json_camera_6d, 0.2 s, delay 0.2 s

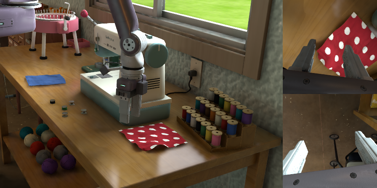R -379 -11 823, -4 94 35, 75 -20 63, 94. L -34 65 1148, -6 94 32, 49 -26 84, 54. Camera 1299, 4 -94 -35
{"right": {"position": [-0.379, -0.011, 0.823], "rotation": [-0.659, -0.287, 0.695, 0.751, -0.198, 0.630], "gripper": 0.094}, "left": {"position": [-0.034, 0.065, 1.148], "rotation": [-0.872, -0.203, 0.445, 0.486, -0.257, 0.835], "gripper": 0.054}}

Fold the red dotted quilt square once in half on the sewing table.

{"right": {"position": [-0.379, -0.011, 0.823], "rotation": [-0.659, -0.286, 0.695, 0.751, -0.199, 0.630], "gripper": 0.094}, "left": {"position": [-0.033, 0.094, 1.158], "rotation": [-0.690, -0.273, 0.670, 0.721, -0.182, 0.668], "gripper": 0.045}}
